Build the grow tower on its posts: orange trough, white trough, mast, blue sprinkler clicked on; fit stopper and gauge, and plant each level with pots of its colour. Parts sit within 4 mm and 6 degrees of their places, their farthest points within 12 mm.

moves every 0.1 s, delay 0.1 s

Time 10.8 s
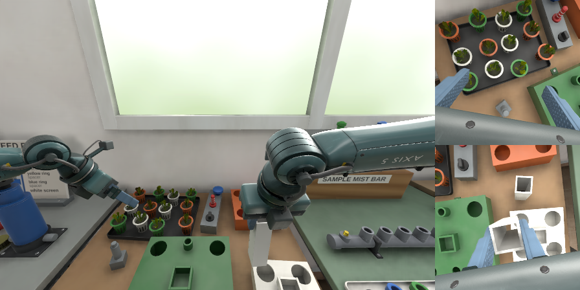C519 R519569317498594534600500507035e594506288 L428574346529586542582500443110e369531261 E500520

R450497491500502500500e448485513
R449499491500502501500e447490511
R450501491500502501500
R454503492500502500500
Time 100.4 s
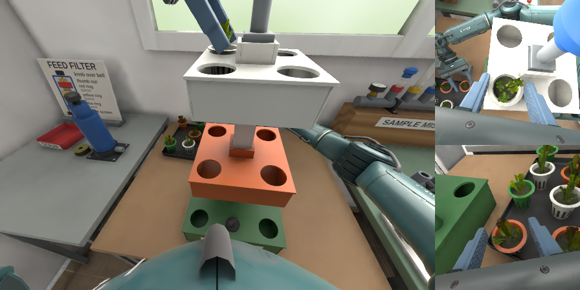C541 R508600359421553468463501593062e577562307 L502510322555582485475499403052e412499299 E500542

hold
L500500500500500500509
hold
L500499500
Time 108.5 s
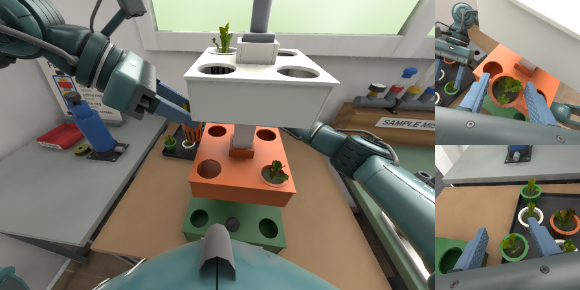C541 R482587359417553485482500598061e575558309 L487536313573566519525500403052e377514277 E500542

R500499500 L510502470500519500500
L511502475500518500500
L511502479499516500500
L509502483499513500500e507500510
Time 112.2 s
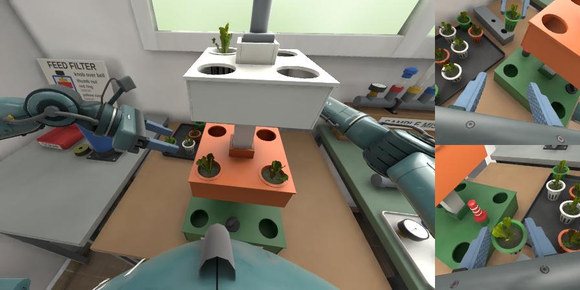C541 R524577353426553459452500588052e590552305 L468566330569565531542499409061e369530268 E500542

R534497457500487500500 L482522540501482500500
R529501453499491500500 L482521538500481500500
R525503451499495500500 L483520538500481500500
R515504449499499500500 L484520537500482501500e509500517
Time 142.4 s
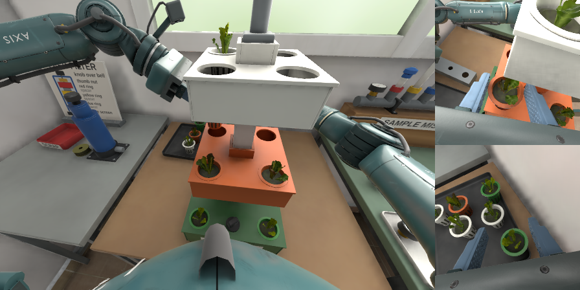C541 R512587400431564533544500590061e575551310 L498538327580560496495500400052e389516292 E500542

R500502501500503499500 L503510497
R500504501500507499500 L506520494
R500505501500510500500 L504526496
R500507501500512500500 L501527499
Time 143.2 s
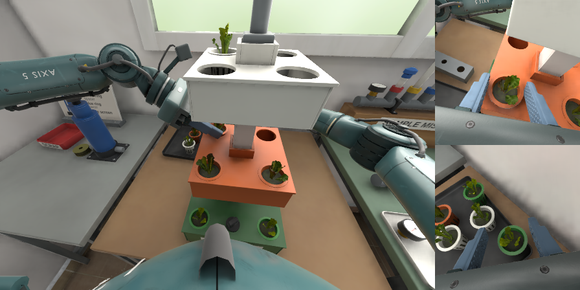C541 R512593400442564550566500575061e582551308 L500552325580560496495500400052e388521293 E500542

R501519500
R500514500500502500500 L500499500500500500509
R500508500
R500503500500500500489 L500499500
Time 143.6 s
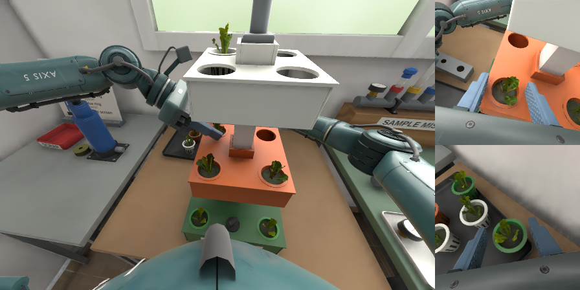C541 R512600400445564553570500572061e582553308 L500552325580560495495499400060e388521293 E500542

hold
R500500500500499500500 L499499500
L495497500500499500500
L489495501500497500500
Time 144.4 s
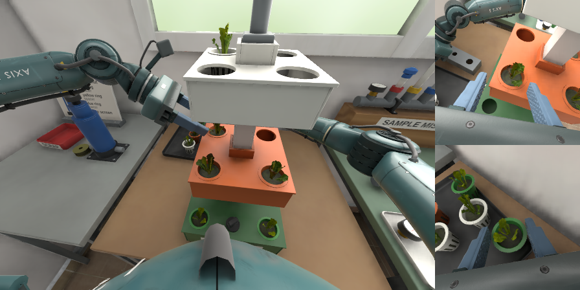C541 R512600400444564553569500572052e582554308 L490550328580560502503500400061e383522287 E500542

R502486494500498500500 L482512537500491501500e500500500
R504484488500497500500 L487515545500490501500e506503508
R507482475500495500500 L491519547499489501500
R511481463500494500500 L494523547500489502500
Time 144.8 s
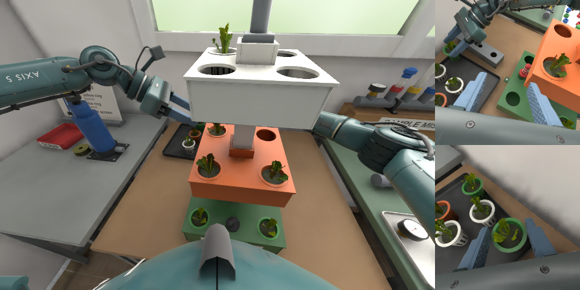C541 R513593396443564551566500575052e585551307 L483556345578561512516499401061e382523287 E500542

R513480454500493500500 L497524547500490502500
R514482450500490500500 L498525547500489501500
R515483449500487500500 L498525546500489501500
R517483449499485500500 L498525546500489501500
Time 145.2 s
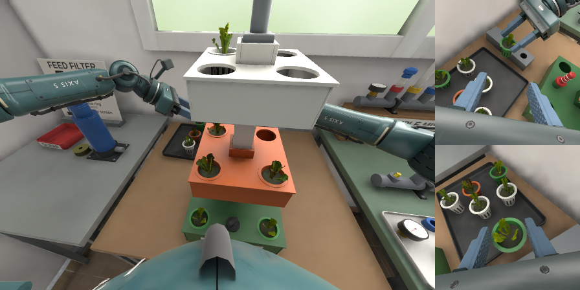C541 R519585376437564544557500582052e602547298 L481566365574563524532499405061e389527295 E500542

R519485450499483500500 L498525547500488501500e524508519
R520487451499481500500 L497525547500488501500e526507518
R519491451500480501500 L498524547500488501500
R516495450500480501500e520499472 L498524547500488501500
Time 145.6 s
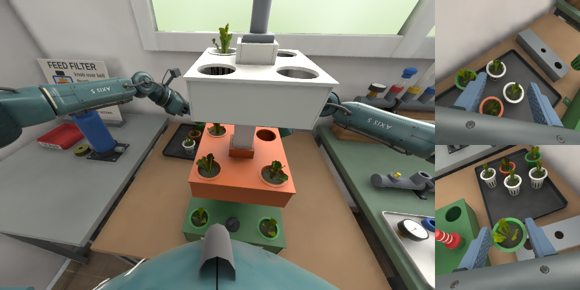C541 R528578354428565526534500594052e615546285 L480577386568564536547499412061e400531303 E500542

R512499450499481500500e516496476 L498522543500489501500
R508502453499483500500 L498518537500490500500
R505503463500487500500 L499514529500492500500
R503502474500491500500 L499510520500494501500
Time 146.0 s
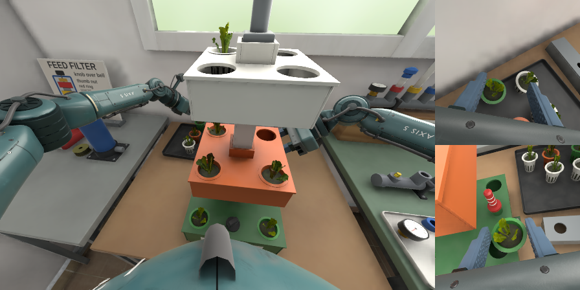C541 R532578334424564507509500600052e622545274 L479586403561565545560499420061e414537310 E500542

R501502487 L500505510
R500501496
hold
R500500500
R499501500 L500501500
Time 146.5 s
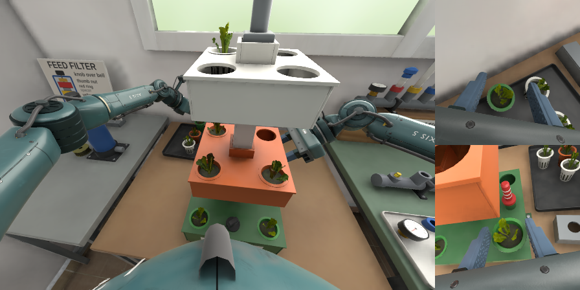C541 R533579329424564503503500600052e624545271 L480588407559566547563499422061e420540312 E500542

R497510498500500501500 L499507501
R496520496500500502500 L499515501
R498526497500500502500 L500521500
R500527499 L500523500
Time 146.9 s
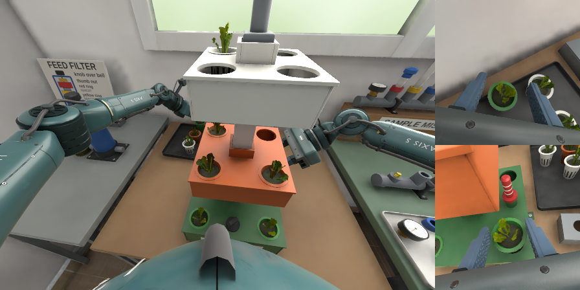C541 R532585328422563502503500600052e624547270 L479592407559566547563499422061e420542312 E500542

R500521500 L500520499
R500514500 L499514500
R500507500 L499507500501501500500
L500503500500501500489
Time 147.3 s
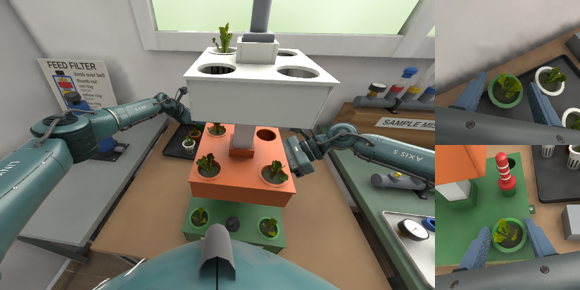C541 R532593328422563503503500600052e624550270 L479600407559565547563500422061e422547312 E500542

L500500500500500500500
R500500500500500500509 L501499500500499500500
R500499500
hold
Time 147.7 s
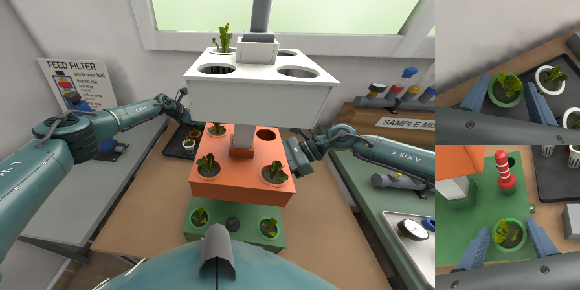C541 R532593328422563503503500600060e624550270 L479600407559565547563500422052e422548312 E500542

R500499500
L499499500
L500494499500501500500
R500499500 L501488498500502500500
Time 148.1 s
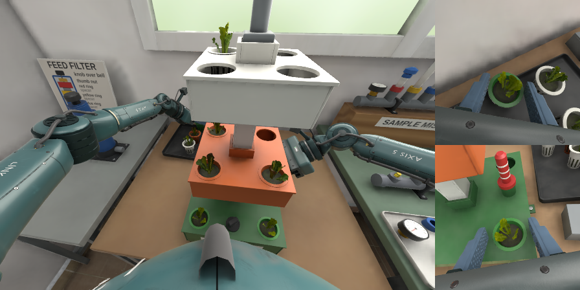C541 R532593328422563503503500600061e624550270 L479600407559565547563500422052e422547312 E500542

R504495500 L503482493500504500500
R507489500 L505476487500507500500
R507482502500501501500 L509467478500510500500
R503477506500502502500 L512462470500512499500
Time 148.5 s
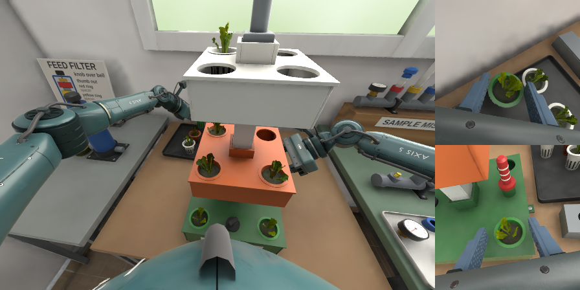C541 R534590328422562503504500600061e624549269 L481591403562565543556500417052e418543311 E500542

R496478516500502503500 L512463462500514499500
R487484527500502503500 L511469456500515500500
R477491536500502502500e480503534 L510481450500515500500e474485487
R468497541500502502500e473504541 L509492445500515500500
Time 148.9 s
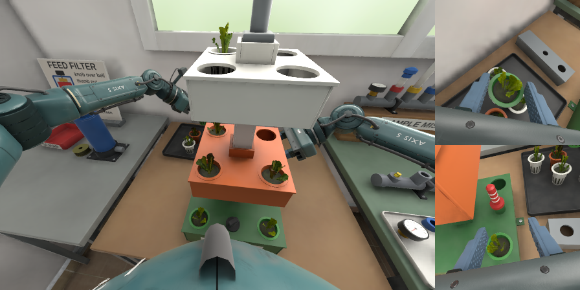C541 R530581337420559505507500600061e622549273 L486576386570565529538500408052e407534307 E500542

R463501541 L508500443499515500500
R461505540500502500500 L508503442499515500500
R460506539501503500500 L509505442500514500500
R459507538501503500500 L510507443500514499500
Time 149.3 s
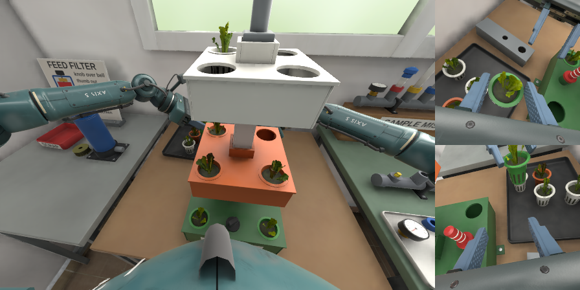C541 R514582354419558507509501600061e609551291 L489576361574565513517500402052e396531301 E500542

R459507538 L509508447499513499500e487502490
R459508537500502499500 L508508453499512500500
R462508534 L506506463499509500500
R466508531501502500500 L504505474499507500500
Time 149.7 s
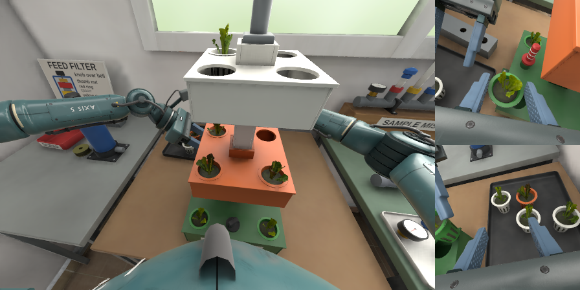C541 R496585370419559508511501599061e589553305 L492579339576565499499500400052e390533296 E500542

R474505524501502500500 L502502487500504500500
R482504517
R491502509 L501500500
R497501503500501500500
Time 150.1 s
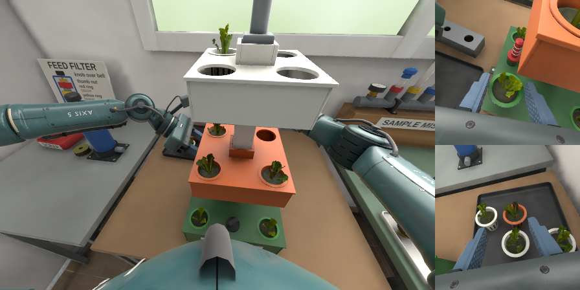C541 R486587380420559510513501599061e572553311 L493580334576565496495499400052e388533295 E500542

hold
hold
R501509500 L502510497500500499500
R501517500 L503520495
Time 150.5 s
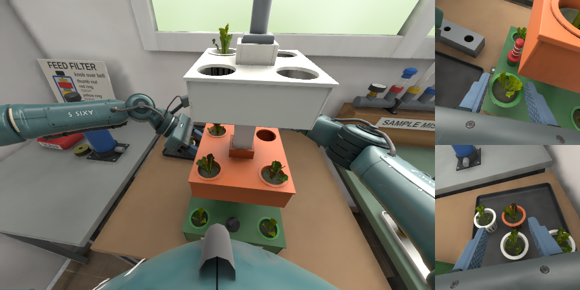C541 R486588380420559511513500599061e571553311 L493580334576565496495499400052e389533295 E500542

R501522501 L502527496
R501523500 L501527499
R500520500500501500500 L500521500
R500514500 L500514500
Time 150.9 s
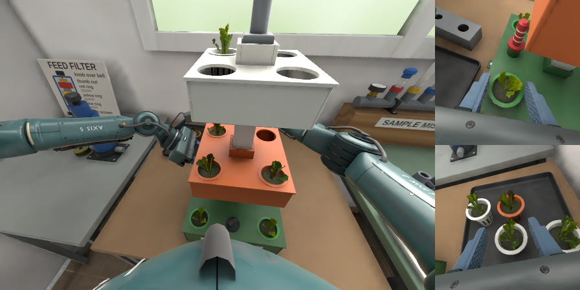C541 R487597380420559511514501599061e570557310 L494591332577564495495499400052e389539296 E500542

R500507500 L500507500
R500503500500500500489
hold
L500499500500500500509
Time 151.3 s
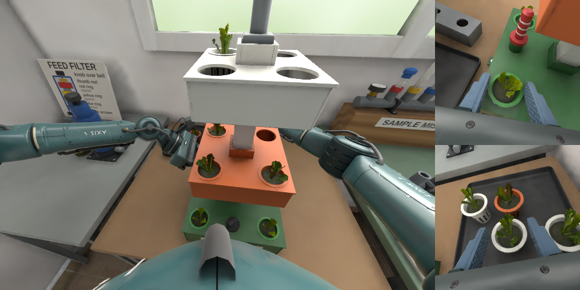C541 R486600380420559511514501599054e569559310 L494594332577564496495499400052e389541296 E500542

hold
L500499500
hold
R500498500 L499499500
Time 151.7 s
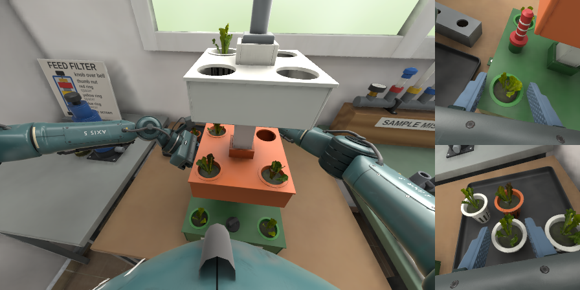C541 R486600380420559511514501599052e569559310 L494594332577564496495499400061e389541296 E500542

R503490498500499500500 L497497500
R507481496 L495493500500500501500
R514470493500497500500 L491486501500501502500
R520463489500496500500 L488480502500501503500
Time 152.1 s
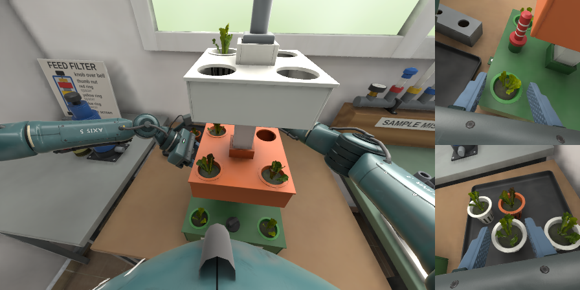C541 R489594379420559510513501599052e572557310 L492591332576565495495499400061e389540295 E500542

R524458486500495500500 L488478506500501504500
R525457485500495500500 L490478509500501504500e501482500
R526457485500495500500e525479494 L493481509500501503500
R526457484500495500500e523479493 L495486507500501502500
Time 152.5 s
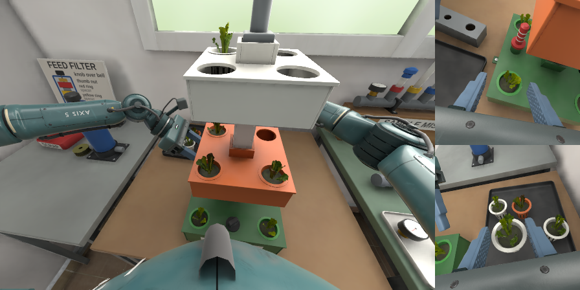C541 R499576373419559505506500600052e583549308 L487582335572569494493499400061e387533294 E500542

R525456484500494500500e520478492 L498493504
R525457484500494500500e517482492
R525457483500495500500e516482493
R525457483499495500500
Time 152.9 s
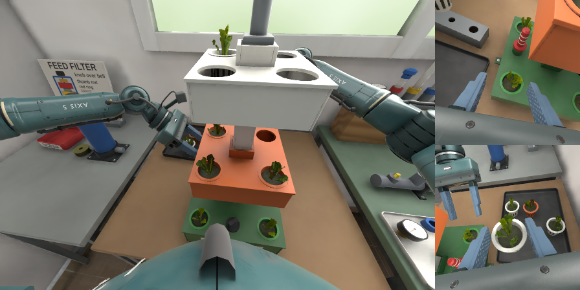C541 R510557366419559499498500600052e592541305 L487580337571570494492499400061e388531294 E500542

R523456483499495500500
R522455482500495500500
R521456481500495500500
R520456481500496500500
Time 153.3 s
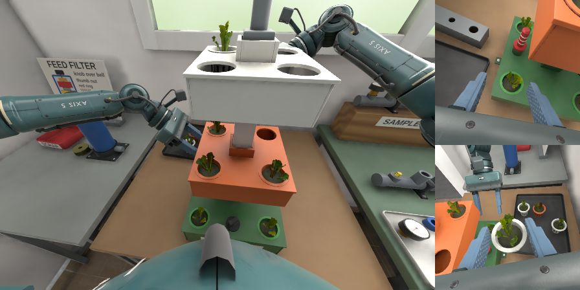C541 R521537358420559492491500600052e598532301 L487579337571570494492499400061e388531294 E500542

R518455481500497500500
R517455480
R516455480
R514455478e506478490
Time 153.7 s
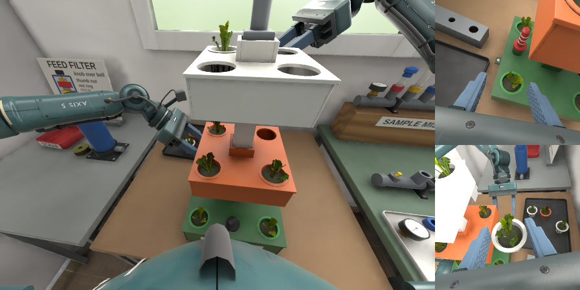C541 R529517349420559490487500599052e601524298 L487579337571570494492499400061e388531294 E500542

R512456475500502500500
R508460470500504500500
R502467464500506500500
R496474459499508500500
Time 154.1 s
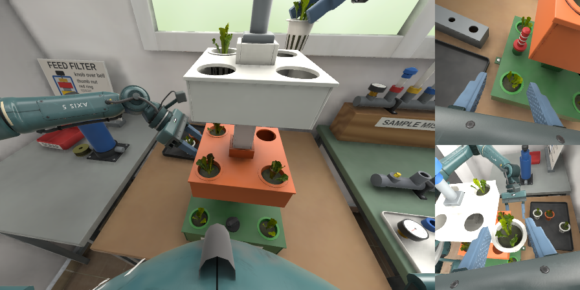C541 R533499337420559493492500600052e604516293 L487579337571570494492499400061e388531294 E500542

R490484455500509501500
R485492454500510501500
R482497453500511500500
R481501454500511500500e515494476
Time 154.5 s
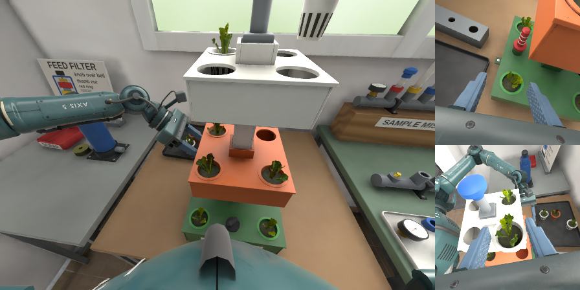C541 R528493318419559505507500600052e612514283 L487579337571570494492499400061e388531294 E500542

R482503458500510500500
R484504464499508500500
R487503473499506501500
R491502481500505501500
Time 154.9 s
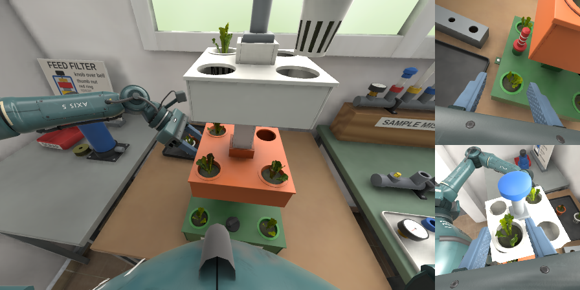C541 R520494300421559517521500598052e617511275 L487579337571570494492499400061e388531294 E500542

R495501490
hold
hold
hold
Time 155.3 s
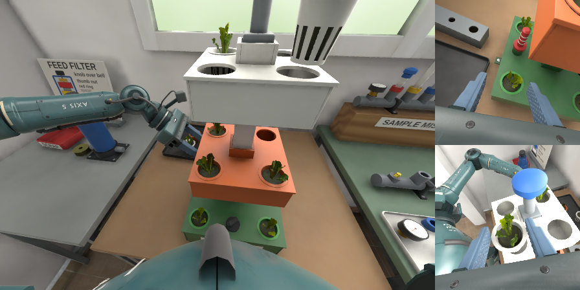C541 R519494297421559520524500597052e618510273 L487579337571570494492499400061e388531294 E500542

R498510502499500499500
R496520505499500498500
R498526504
R500527501
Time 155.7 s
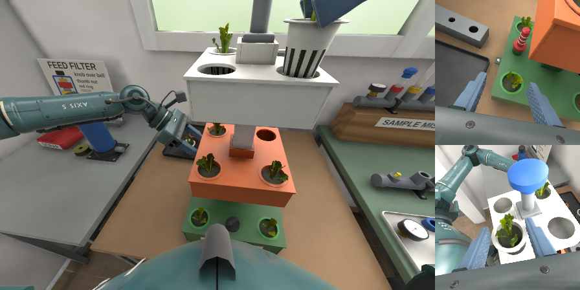C541 R517500298422560519524501597052e618512273 L487579337571570494492499400061e388531294 E500542

R500522500
R500514500
R500507500
hold
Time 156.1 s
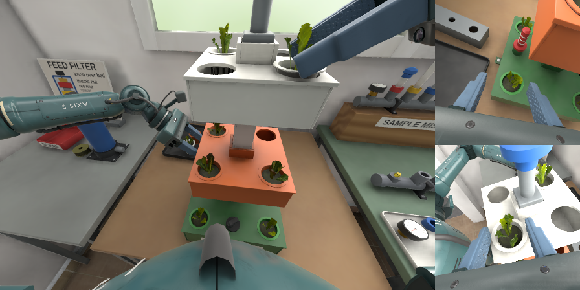C541 R517508298422560519524501597052e621516272 L487579337571570494492499400061e388531294 E500542

hold
R500499500500500500509
hold
R500499500
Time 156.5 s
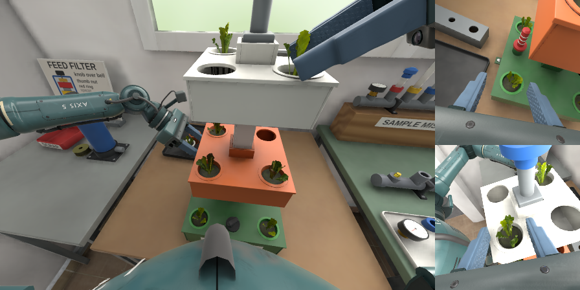C541 R518509298422560519524501597059e621517272 L487579337571570494492499400061e388531294 E500542

hold
R501499500
R506496499
R513494498500501499500
R523495501500502499500e508504485
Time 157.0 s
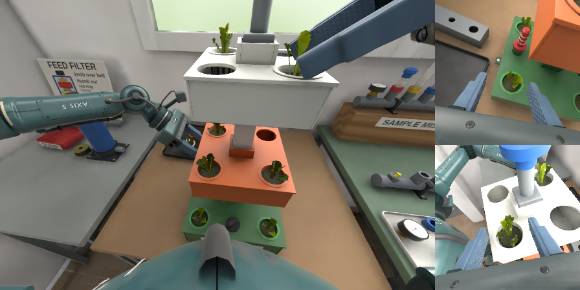C541 R519508298422560519524501597061e621517271 L487579337571570494492499400061e388531294 E500542

R530499506500502499500e511508480
R534509515499503498500 L500500500
R532520525499504497500
R526528535499504498500
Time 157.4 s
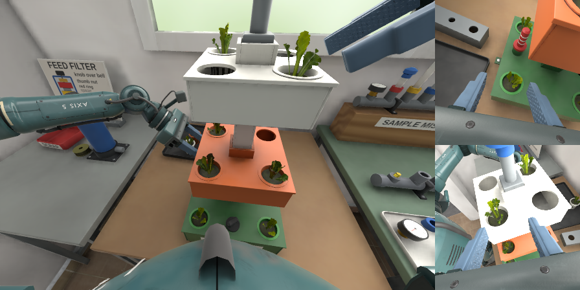C541 R531508301424562521528500596061e626521264 L487579337571570494492499400061e388531294 E500542

R518531541500504498500
R512531544500505498500
R508531546500505499500
R507531546500504499500
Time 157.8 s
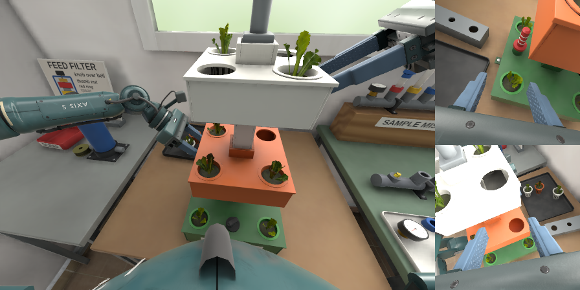C541 R539521318427564525533500594061e627527263 L487579337571570494492499400061e388531294 E500542

R507531546500504499500
R506532546500505499500e494505515
R506533545500505499500e493504516
R506532545500505499500e492504517
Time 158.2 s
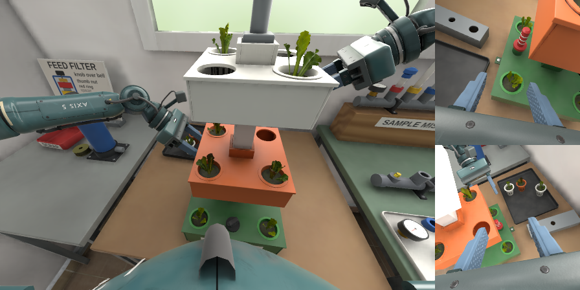C541 R543535338430565529539500592061e625530269 L487579337571570494492499400061e388531294 E500542

R505532546500505499500
R504531546500506499500
R503531546500506499500
R503530547500506499500
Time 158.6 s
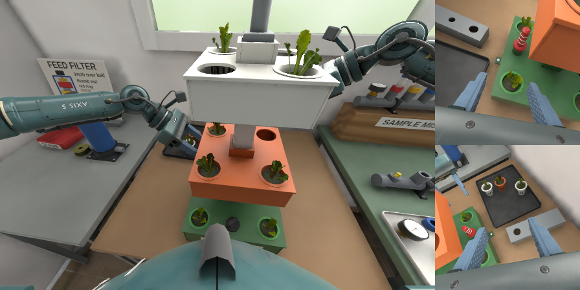C541 R545549358433566534546500589061e620532278 L487579337571570494492499400061e388531294 E500542

R503530547500506499500
R502530547500506500500
R502530547500506500500
R502527544500506499500
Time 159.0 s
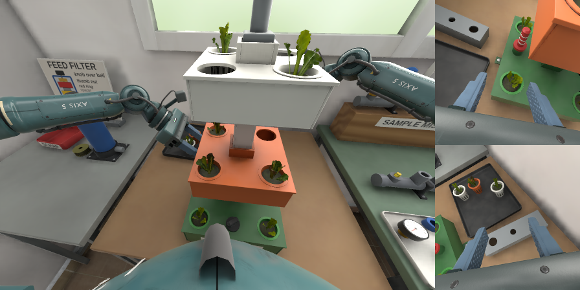C541 R547563378437567539553500585061e612537289 L487579337571570494492499400061e388531294 E500542

R502524539500505499500
R501518531500504500500
R500512522500503500500
R499505511
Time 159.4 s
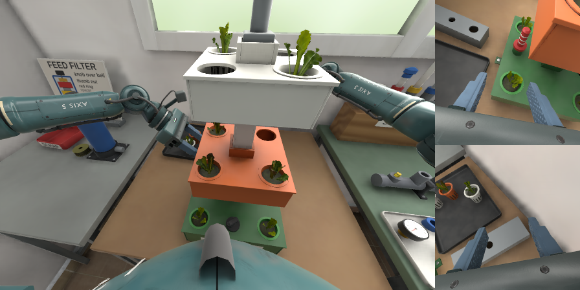C541 R548575395441569542559500581061e601541299 L487579337571570494492499400061e388531294 E500542

hold
R500499501
R500499500500501500500
hold
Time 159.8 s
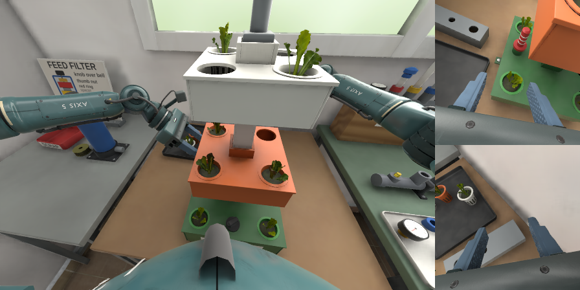C541 R548576398442569543560500580061e598541301 L487579337571570494492499400061e388531294 E500542

hold
B500500501
B498501510
B494501526
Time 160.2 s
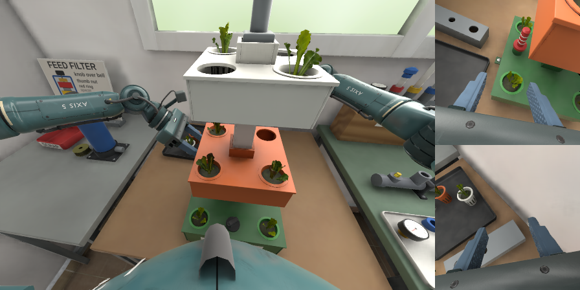C541 R547576398442569544560500580061e598541301 L487579337571570494492499400061e388531294 E500542

R499499500 B489502543
B486503555
B484503561
B484503562
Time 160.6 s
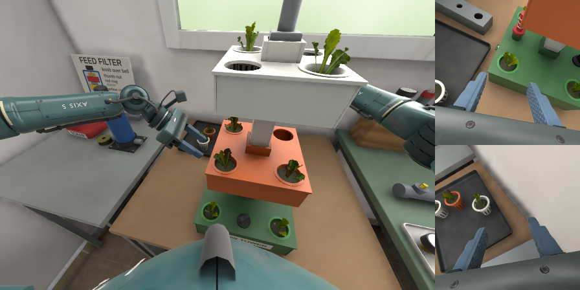C541 R548576398442568544560500580061e598541301 L486579337571570494492499400061e388531294 E500542

B486502556
B490502544
B494501528
B497501511
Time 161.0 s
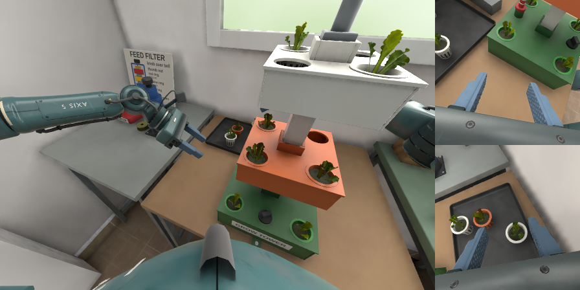C541 R548576398442569544560500580061e598541301 L487579337571570494492499400061e388531294 E500542

hold
hold
hold
hold
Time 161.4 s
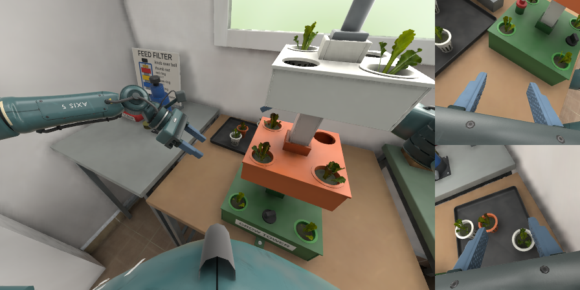C541 R548576398442569544560500580061e598541301 L487579337571570494492499400061e388531294 E500542

R500501500 L501500501
R502507503501500501500 L507502509500499500500
R503514507 L514504519500497500500
R504520510501500502500 L523506529500495500500
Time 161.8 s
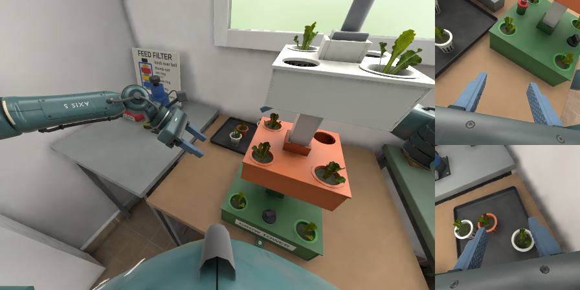C541 R548577398442568544560500580061e598542301 L488579339571570494493499400061e389531296 E500542

R504521511502501503500 L529507537500494500500
R504520510 L532508542500493500500
R503514508501500501500 L533509544500493500500
R502507504 L533509544500493500500
